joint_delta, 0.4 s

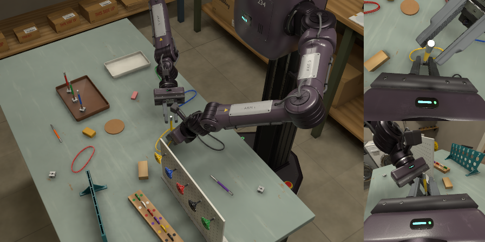R joints 70 44 -117 104 20 1 66, 498 35 143, 44 86 -26, 89 -45 0, 23. L joints 78 44 -110 98 -25 4 66, 504 44 67, 19 -62 -76, -96 -29 0, 19. Torso joints 771. Base. Camera 977 905 1191, -35 -59 -73, -85 53 -1

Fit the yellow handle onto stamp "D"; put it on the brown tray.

R505561490543498521481500 L522516514527473500516481 B500500500
